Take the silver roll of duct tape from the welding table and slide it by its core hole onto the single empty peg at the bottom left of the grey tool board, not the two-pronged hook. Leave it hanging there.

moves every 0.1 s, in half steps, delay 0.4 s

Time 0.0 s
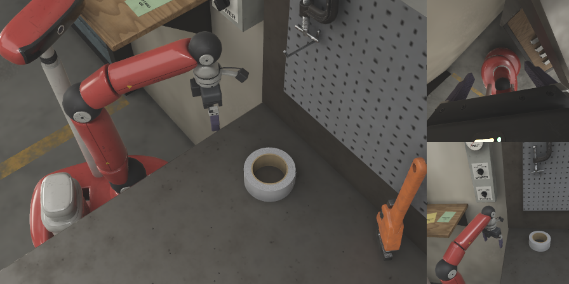C555 R480782472500600500517500401110e401758464

hold
R499494497
R499484497e500484500
R501470498e500466500
R501456498e500456500
R500446500e504456500
R498448499e504458502
R499458497e500460500
R499458497e500460500
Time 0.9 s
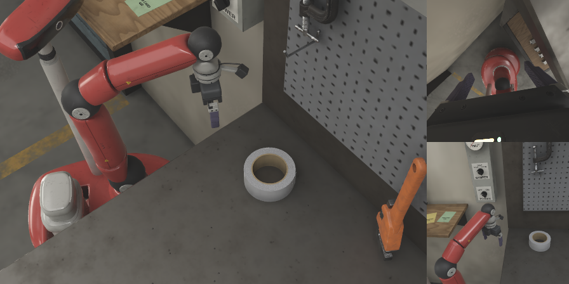C555 R480777472500600500517500401110e401754464

R501460498e500460500
R501462498e500460500
R501462498e498460499
R498460499e498458499
R498466499e496458500
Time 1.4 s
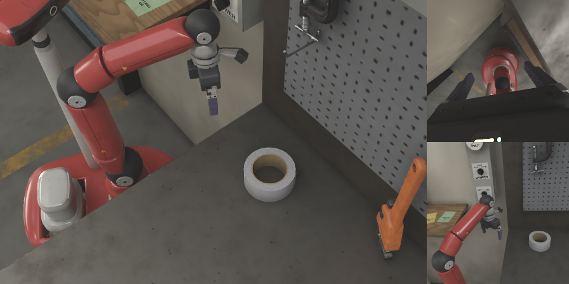C555 R480764472500600500517500401110e402743465

R499480497e496470500
hold
hold
hold
hold
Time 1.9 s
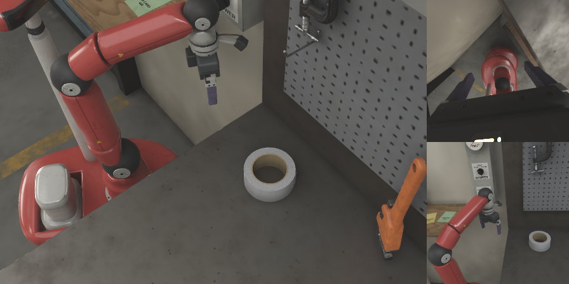C555 R480754472500600500517500401110e401732465

R502496490501502498460
R507494477500504496460
R514492456499508493460
R519488436499512488460
R526486417501516485472
R529484405499518484500
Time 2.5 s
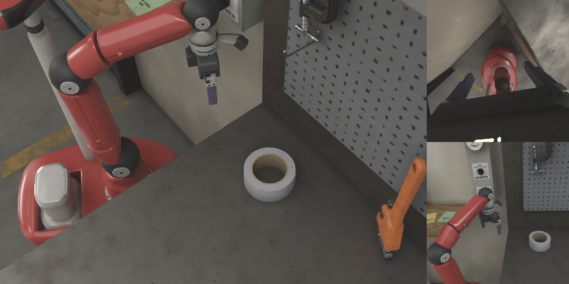C555 R481754471500600500516500401109e401731464

R532482400498520481500
R532482398498520481500
R531480397498518481500
R532482400500518482500
R530482399498520481500
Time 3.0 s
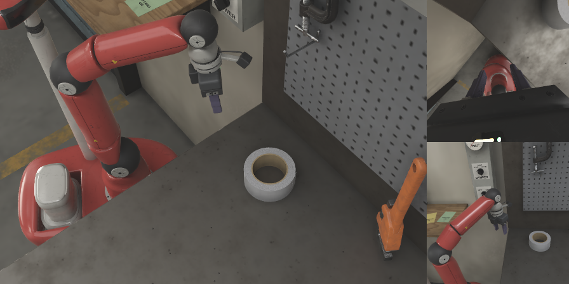C555 R486751453511599499504498400052e402730464

R532486398498520481500
R534492399498520481500
R537500402497520483500
R537516422498516486500
R533528443499512488500
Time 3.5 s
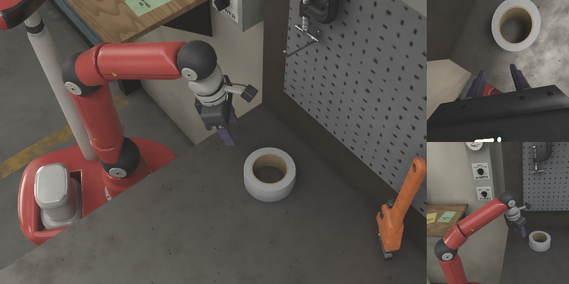C555 R496746423529596493484498401052e412730463

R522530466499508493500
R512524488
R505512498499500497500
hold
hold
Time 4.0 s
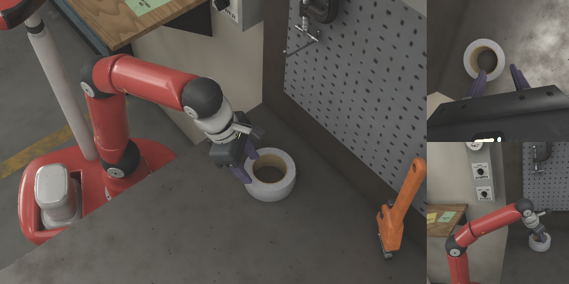C555 R505749403539591488470500405052e420731460

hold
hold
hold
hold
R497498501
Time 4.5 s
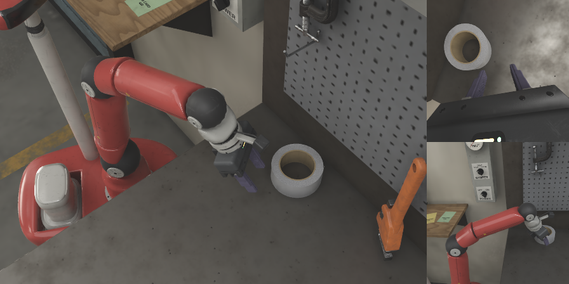C555 R507752402540591487469500405052e420731460

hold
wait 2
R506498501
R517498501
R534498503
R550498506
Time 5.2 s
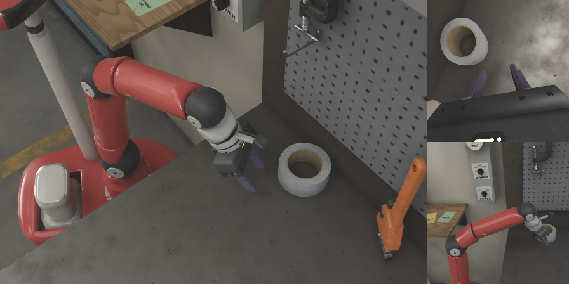C555 R507752402540591487469500405052e420731460

R565498506
R572502507
R560512504
R544524501
R529532496
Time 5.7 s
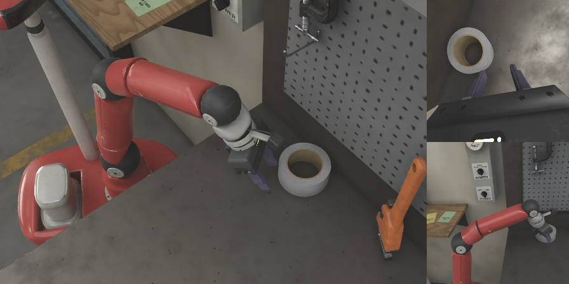C555 R516752403540591487469500405052e427732459

R520538494
R516538494
R513536495
R511528496
R508518497
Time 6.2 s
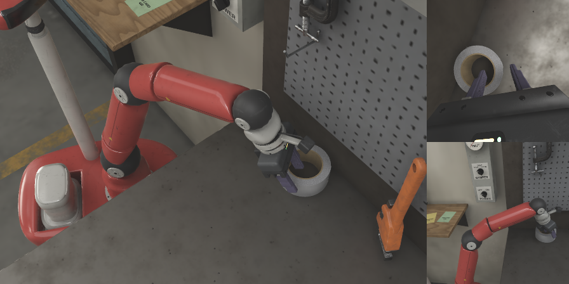C555 R529759403540591487469500405052e439735457

R503508499
hold
hold
R500498500500500500460
R500498500500500500460
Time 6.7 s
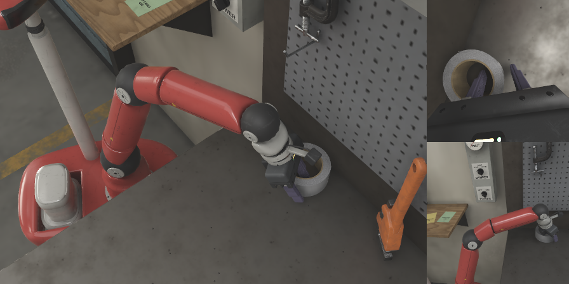C555 R533766402540591487469500405052e440735457

R498500499500500500460
R497498501500500500469
hold
hold
hold
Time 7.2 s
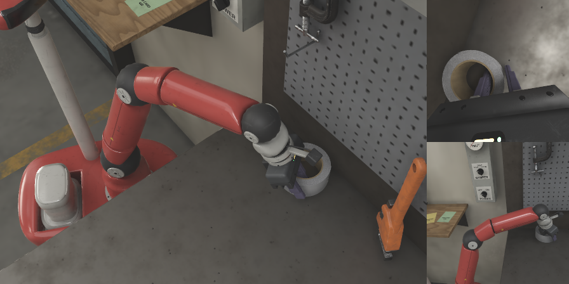C555 R533766402540591487469500405024e440735457

hold
R496490498504502497500
R495480497507504494500
R492462498511506490500
R489446499518506486500
R483440503524508482500
R480442504527510480500
R477446507530512479500
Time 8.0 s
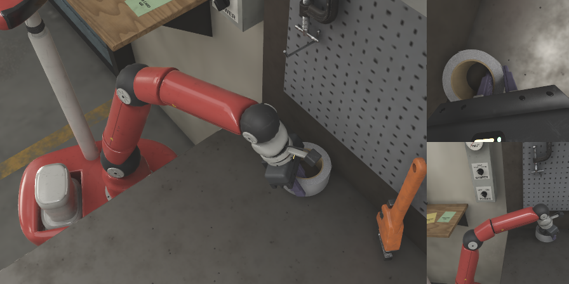C555 R532764401541590489468503405022e440735457

R477448507530512479500
R477448507528510478500
R479450508527510480500
R477450507529510480500
R477450507530510479500
